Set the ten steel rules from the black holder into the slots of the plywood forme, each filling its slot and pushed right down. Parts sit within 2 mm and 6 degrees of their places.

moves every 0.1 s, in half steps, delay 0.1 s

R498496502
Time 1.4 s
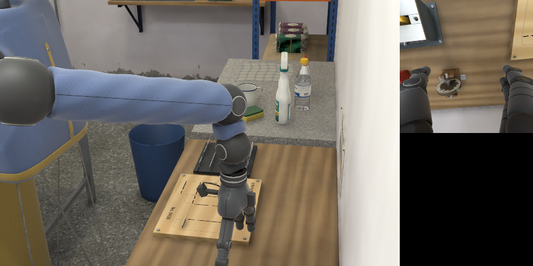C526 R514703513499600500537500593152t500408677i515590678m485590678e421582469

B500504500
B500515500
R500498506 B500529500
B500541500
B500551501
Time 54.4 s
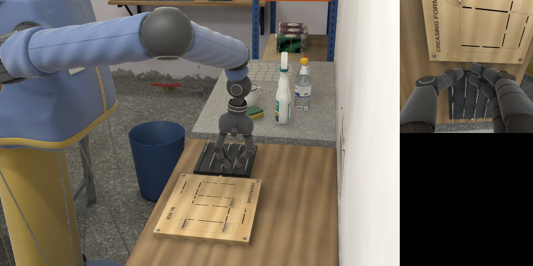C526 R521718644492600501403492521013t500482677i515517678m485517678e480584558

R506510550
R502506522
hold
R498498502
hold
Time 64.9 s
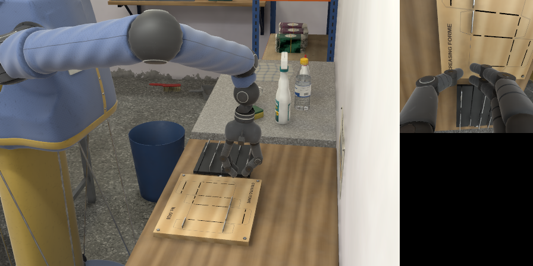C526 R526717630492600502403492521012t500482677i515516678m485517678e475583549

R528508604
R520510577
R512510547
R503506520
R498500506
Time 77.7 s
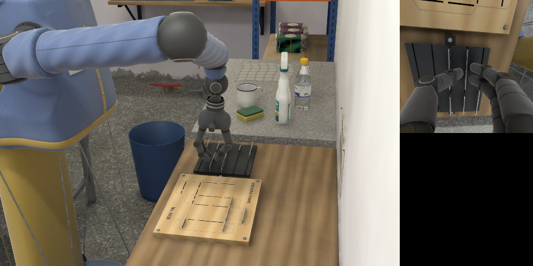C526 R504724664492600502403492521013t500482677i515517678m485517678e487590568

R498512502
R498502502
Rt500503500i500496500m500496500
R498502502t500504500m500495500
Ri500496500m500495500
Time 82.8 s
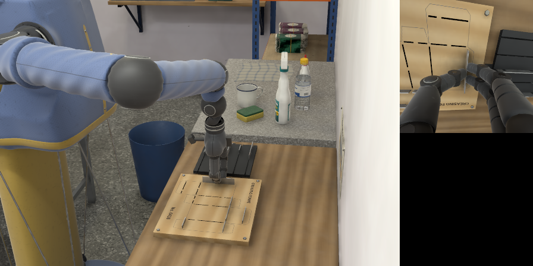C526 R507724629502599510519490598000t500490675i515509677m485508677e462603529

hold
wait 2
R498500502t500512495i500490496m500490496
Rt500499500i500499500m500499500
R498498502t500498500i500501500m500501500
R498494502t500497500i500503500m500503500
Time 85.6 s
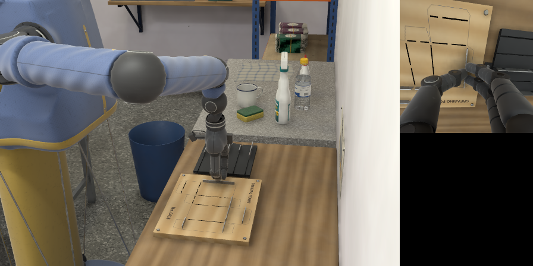C526 R508722630502600508518492598000t500489676i515509677m485508677e464600531

R518472555498458500500t500494501
R528490578498440500500e555482568
R535500590500430500500e560486580
R535498592500426500500e561488590
R533496590500426500500e557486594
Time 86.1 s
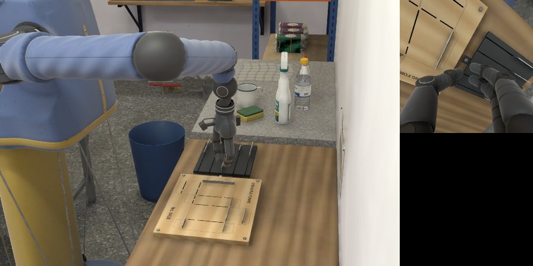C526 R515718648498600508468492594012t500482677i515517678m485516678e475594546

R533496592500428500500e553484596
R533498592500428498500e550488601
R533498592500426498500e544482601
R531504590500428498500e540486605
R530508584500434498500e533488600
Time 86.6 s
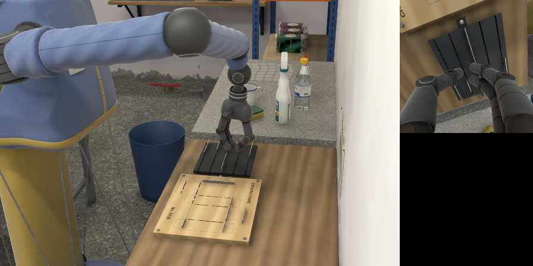C526 R524717672493600504415492551013t500482677i515517678m485517678e490589574

R523510562500452500500
R513510537502470498500
R503506516502486498500
R500500504
hold
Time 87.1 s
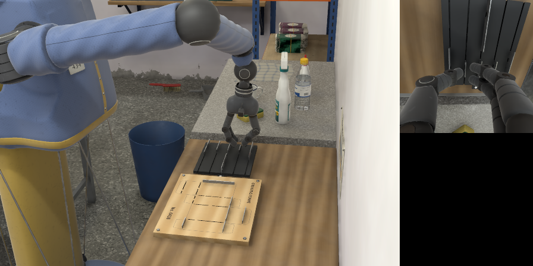C526 R529720684492600502403492521013t500482677i515517678m485517678e495587592

hold
R498512502
R498526504
R498528504
R500524502
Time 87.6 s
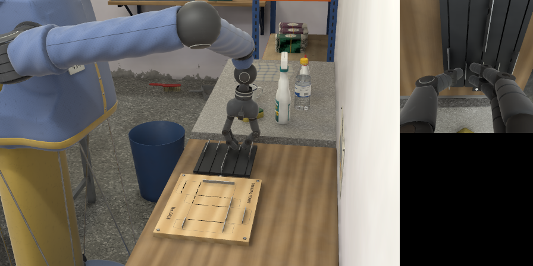C526 R529724684492600502403492521013t500482677i515517678m485517678e496590592

hold
R498502502
hold
Rt500504500i500495500m500497500
Rt500505500i500494500m500496500
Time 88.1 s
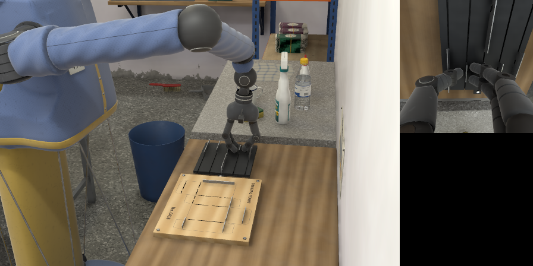C526 R529726684492600502403492521012t500482677i515517678m485517678e497592593

R498502502t500505500m500496500
Rt500505500i500494499m500496500
Rt500504500i500495499m500496500
Rt500504500i500496500m500496500
Rt500499500i500500499m500495500
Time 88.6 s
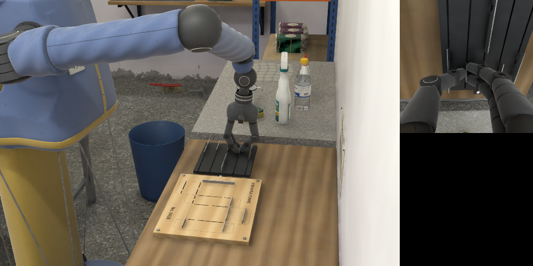C526 R529726684493600502403492521000t500488677i515510678m485511678e497592593

Rt500505498i500496498m500497499
Rt500515493i500488494m500490495
Rt500524487i500481491m500484491
R498498500t500525486i500479490m500482490
R498490502m500482491
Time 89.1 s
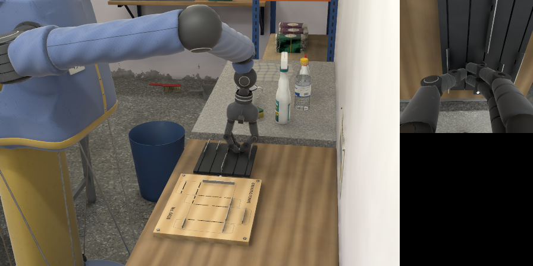C526 R529727684492600502403492521000t500490676i515509678m485509677e497592593

R498480502
R494470502
R490466505
R482470505
R478478506
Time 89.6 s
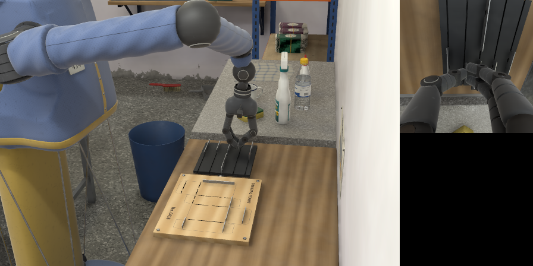C526 R527721684493600502403492521000t500491675i515509677m485509677e496589592

R484488505
hold
hold
hold
R491486489e493486486
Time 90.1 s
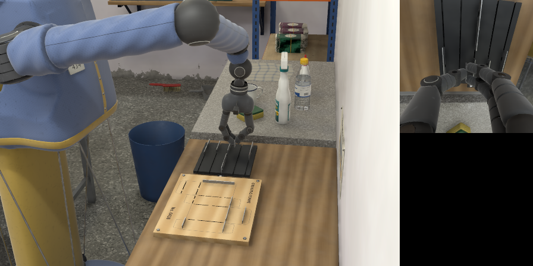C526 R525719685492600502403492521000t500491675i515509677m485509677e495587591

R482476469
R467482438
R453494411
R448498396e459492401
R446498394e453490401
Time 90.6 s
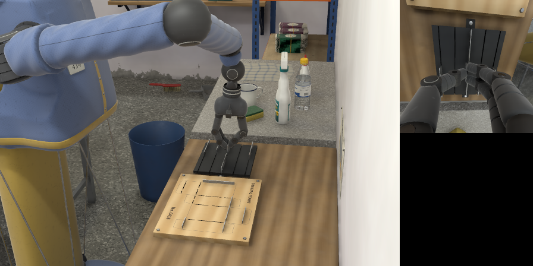C526 R517716669493600502403493521000t500491675i515509677m485509677e490583578

R446498394e449494402
R446498396e442494400
R446498394e439496406
R446498394e433496407
R446498394e427496409
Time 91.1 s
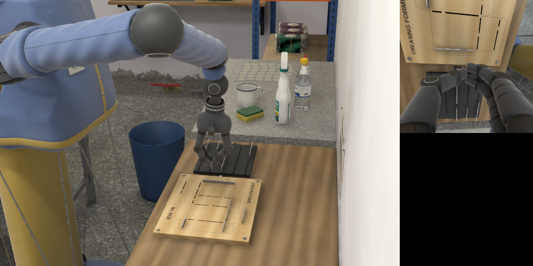C526 R502716639493600503403493521000t500491675i515509677m485509677e474581550

R444500396e423498411
R446502398e420502416
R453506405e422506424
R465512430498500502500e444512444
R477516460e470514468
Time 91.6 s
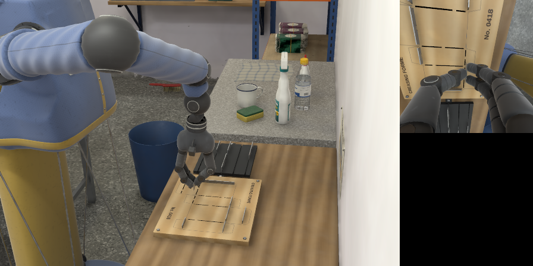C526 R488717611493600503403492521000t500491675i515509677m485509677e452580525

R491516483
R498508498
R500502504
hold
hold
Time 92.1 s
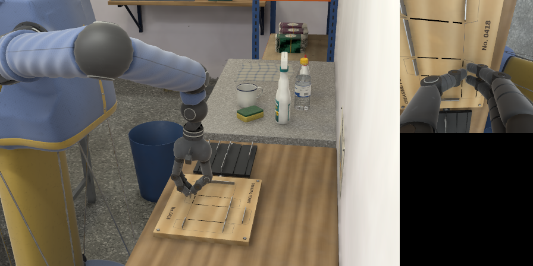C526 R486720607492600502403492521000t500491675i515509677m485509677e449582522

hold
R506502502
R512508501
R508512501
R500510502
R498506502
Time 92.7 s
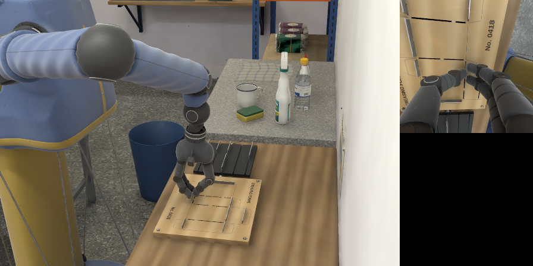C526 R488722606492600502403491521000t500491675i515509677m485509677e450584522

R498504502
R498504502
R500506504
R500506504
R498504502
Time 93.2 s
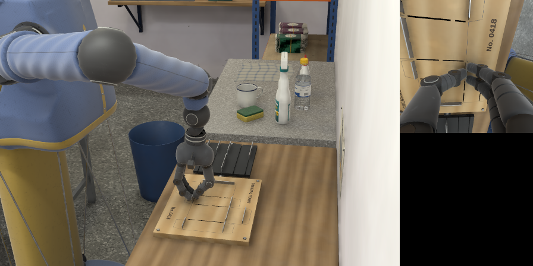C526 R488724607492600502403492521000t500491675i515509677m485509677e450585522

R498502502t500523488
hold
hold
R498502502t500512495i500489496m500490496
Rt500500499i500499500m500499500
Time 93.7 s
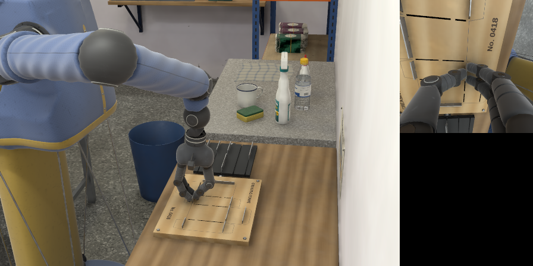C526 R488725607492600502403492521000t500491675i515509677m485509677e451586522

R498498502t500499500i500501500m500501500
R498492502t500498500i500503500m500503500
R498480502t500497500i500504500m500504500
R498470504t500503499i500496499m500498499
R500474504t500513494i500488495m500489496
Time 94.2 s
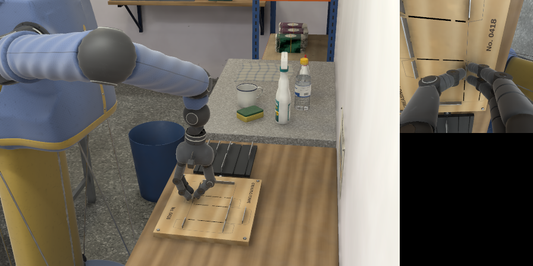C526 R488723607492600502403492521003t500487676i515512678m485512678e450585522

Rt500522489i500481492m500481492
Rt500499502i500500501m500500501
R498502502t500496502i500502501m500503501
R498502502t500506498i500494498m500495499
R498504504t500518490i500485493m500486493e500502498
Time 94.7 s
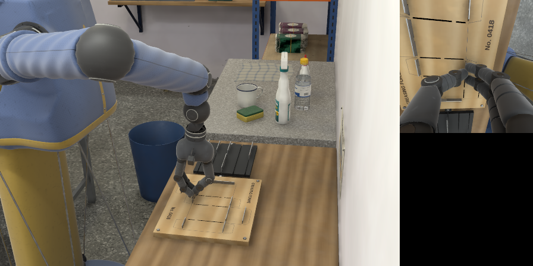C526 R488721607492600502403492521000t500492675i515506677m485507676e449583522

R498508504t500521488i500483491m500483492e502504500
R498514502t500515492i500488494m500488495
R498516502t500509496i500493497m500494498
R500520502t500516491i500487494m500488494
R500514502t500519490i500485493m500485493
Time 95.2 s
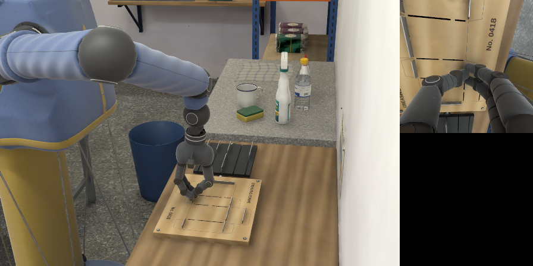C526 R488724607492600502403492521000t500495673i515504676m485505676e450585522

Rt500518490i500485493m500486493
Rm500486493
Rt500518490i500484493m500485493
R498508502i500485493m500486493
R498494502t500511494i500491496m500492496
R500476504t500497500i500503500m500504500
R505462518t500487503i500512502m500512502
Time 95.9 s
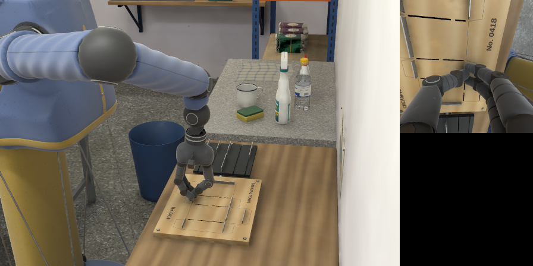C526 R488723607492600502403491521000t500496673i515504676m485505676e450585522

R511458537t500487503i500512502m500512502e513474519
R523474570t500489503i500510502e545482545
R535490598m500504501e571498567
R542498613e582510582
R543498615e579508588
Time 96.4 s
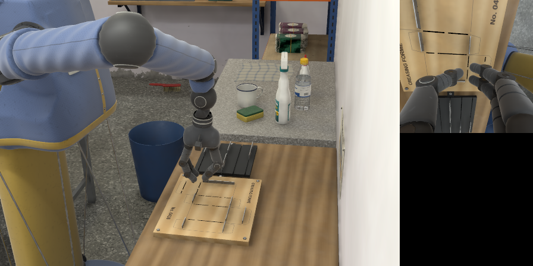C526 R494717624492600502403492521012t500482676i515517678m485517678e460580533

R543498615e573510589
R540498613e567514589
R540498613e561512590
R541498615e557512594
R543498617e553516596
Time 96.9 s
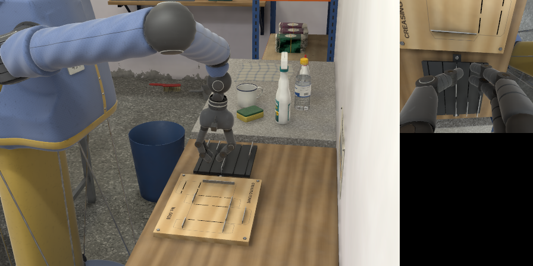C526 R507717655491600501403491521013t500482677i515517678m485517678e481582559

R541500615e547516595
R540502611e541516593
R538508603e537520590
R528512578
R516512549
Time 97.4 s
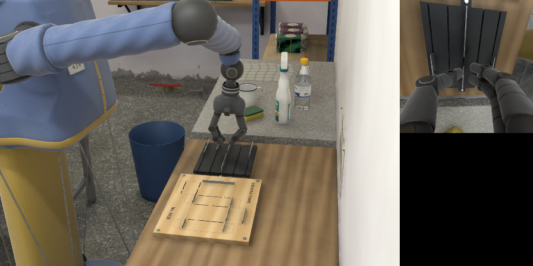C526 R518719684491600501403491521013t500482677i515517678m485517678e494586587

R506506522
hold
hold
hold
hold
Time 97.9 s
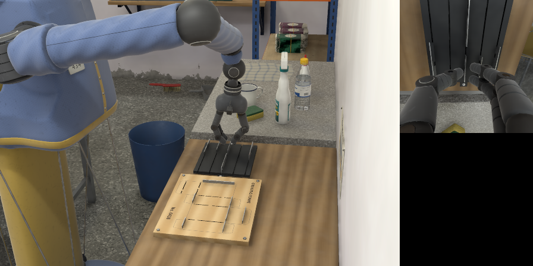C526 R519720688492600502403492521013t500482677i515517678m485517678e496588593

R500498502
R500506502
R500518502
R500526502
R498528502
R498520502
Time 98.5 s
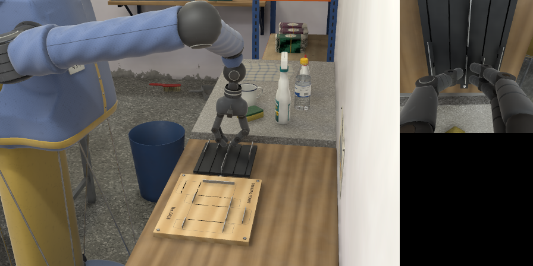C526 R520724688492600502403492521013t500482677i515517678m485517678e497591594

hold
hold
R498500502t500504500i500495500m500495500
hold
Rt500504500i500495500
Rt500504500i500495500m500495500
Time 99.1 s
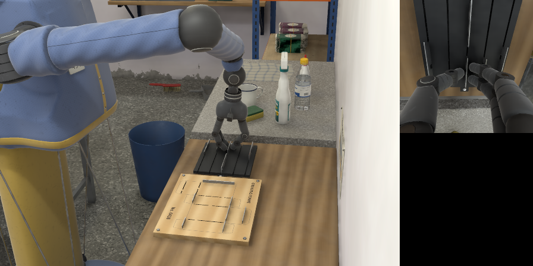C526 R520726688492600502403492521006t500485676i515514678m485514678e497592594

Rt500504500i500495500m500495500
Rt500504500i500495500m500495500
R498496502t500503499i500497499m500497499
R498488502t500513494i500490495m500490495
R498476502t500522488i500483491m500483491
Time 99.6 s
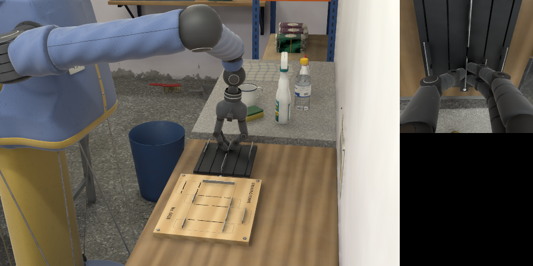C526 R520726689492600502403492521000t500488677i515509679m485510679e497592594

R494466502t500524486i500481490m500481490
R484468505t500525486i500481490
R477474508t500524487m500481491
R480482507
hold
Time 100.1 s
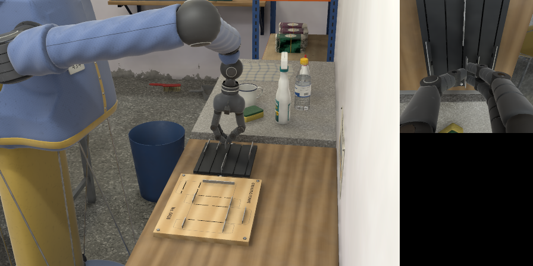C526 R517719689492600502403492521000t500490675i515508677m485508677e496588593

hold
hold
R493486486e493488484
R484476467e485478465
R473482438e477484436
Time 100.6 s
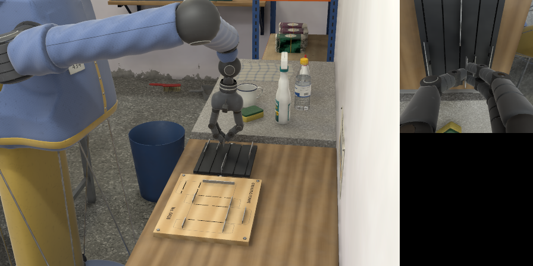C526 R516718688492600502403492521000t500490675i515508677m485508677e495586591

R463494410e470494414
R458498395e461496401
R458498393500500502500e454494397
R456498393e448492398
R456498395e444494400
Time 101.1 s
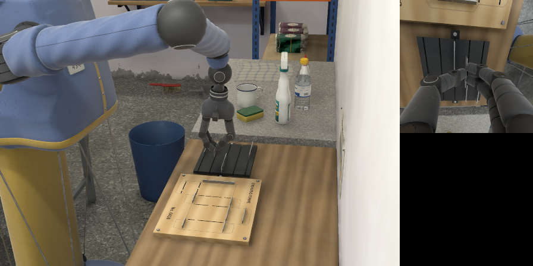C526 R506716664492600502403492521000t500490675i515508677m485508677e485583568

R456498395e441496404
R458500393498500502500e437496408
R458502397e433498411
R461506405e436504421
R471514430498500502500e454510441
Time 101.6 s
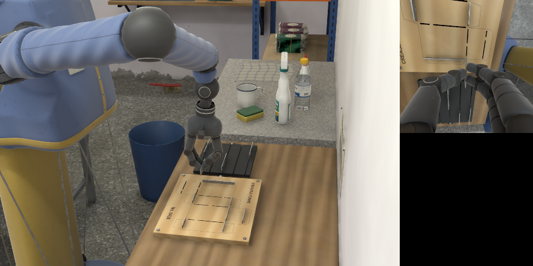C526 R494716634491600503403491521000t500490675i515508677m485508677e468581541

R483518459e476514468
R493514484
R498508498
hold
hold
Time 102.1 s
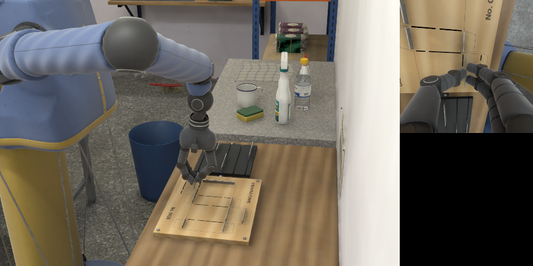C526 R490720623490600502403490521000t500490675i515508677m485508677e461583533

hold
hold
R506504502
R512510499
R508512499
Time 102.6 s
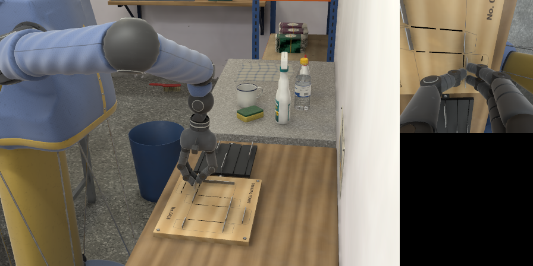C526 R491721622490600502403490521000t500490675i515508677m485508677e462584533

R502510502
R498506502
R498504502
R498504504
R498504504
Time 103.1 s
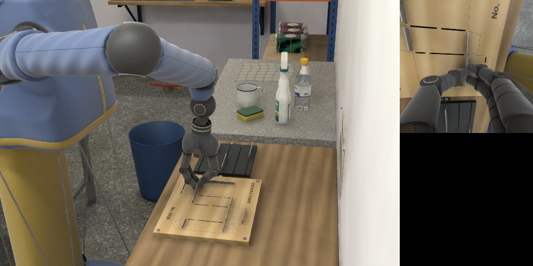C526 R492724622490600502403490521000t500490675i515508677m485508677e462586533

R498506502
R500506502
hold
hold
hold
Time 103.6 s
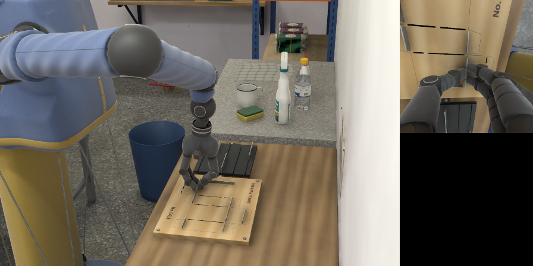C526 R492725622490600502403490521000t500490675i515508677m485508677e463587533

R498502502t500512495i500490496m500490496
Rt500499500i500499500m500499500
R500498502t500499500i500501500m500501500
R500494502t500497500i500503500m500503500
R498480502500500498500t500497500i500504500m500504500
R498468504500500496500t500503499i500497499m500497499
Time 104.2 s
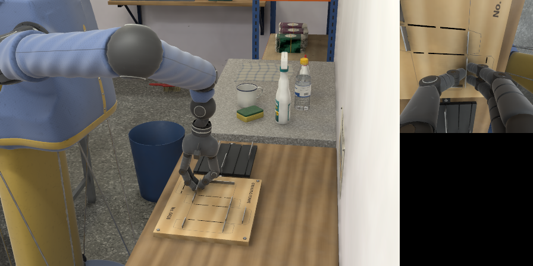C526 R492725622490600502403490521001t500487676i515510678m485510678e463587533

R498474504t500513495i500488496m500488496
Rt500523489i500481492m500481492
Rt500501502i500499501m500498501
R500500502t500498502i500501501m500501501
R498502502t500508496i500493497m500493497
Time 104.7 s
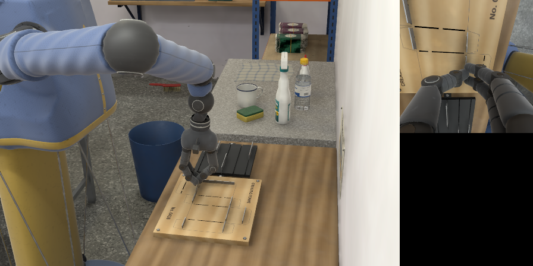C526 R492721622492600502403492521000t500494674i515505676m485505676e461584533

R498506502t500520489i500483492m500483492e500502498
R498510502i500483492m500483492
R498512504t500513494i500489495m500489495
R498518502t500506497i500494498m500495498
R500524502t500515492i500488494m500488494
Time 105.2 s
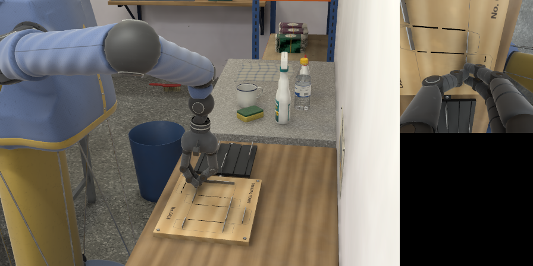C526 R492722622492600502403492521000t500495674i515503676m485503676e462585533

Rt500520489i500484492m500484492
R500512502
hold
Rt500519489
R500508502t500518489
R500494502t500511493i500491495m500491495
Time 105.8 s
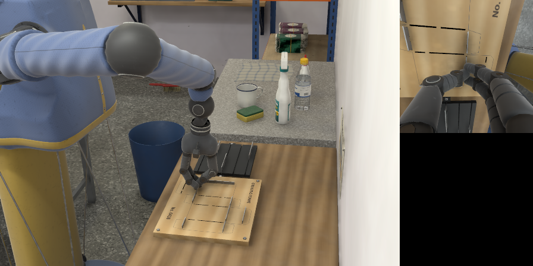C526 R491724622492600502403492521000t500496674i515503676m485504676e463586533

R500478504t500497500i500504500m500504500
R509464515t500487503i500512502m500512502
R520460533t500487503i500513502m500513502
R543472561t500489503m500510502e540484551
R562488584e562496578
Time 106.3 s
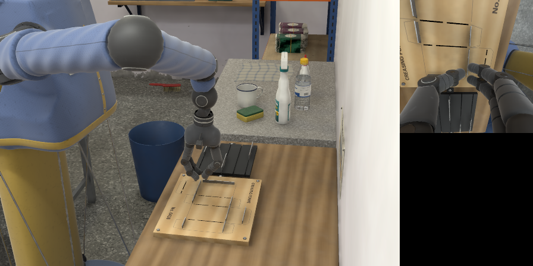C526 R495718627492600502403492521007t500485676i515514677m485514678e463583535

R573498595e566506585
R576500599e565512589
R576498599e559510588
R574496599
R574496599
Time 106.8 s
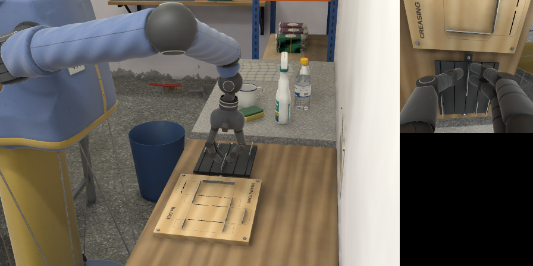C526 R516717653491600502403491521012t500482677i515517678m485517678e481583560

R576498599
R575504595e543518599
R569510589e537518594
R549512567
R529512540
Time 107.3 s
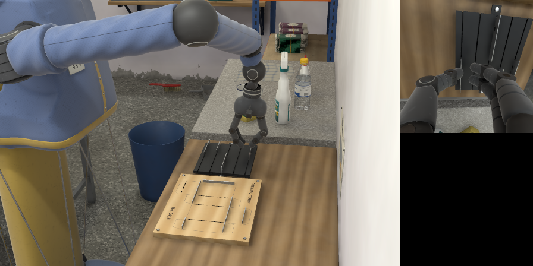C526 R536719678491600502403491521012t500482677i515517678m485517678e494587588

R513506515
R500500504
hold
hold
R500512504
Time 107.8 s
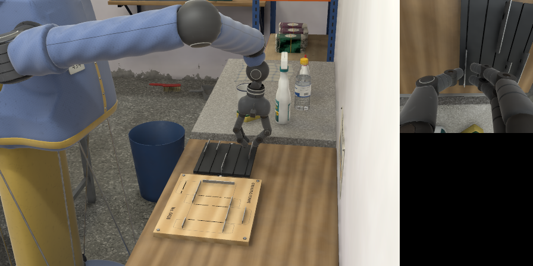C526 R538720681492600502403492521012t500482677i515517678m485517678e496589593

R500526504
R500528504
R498524502
R498512502
R498502500
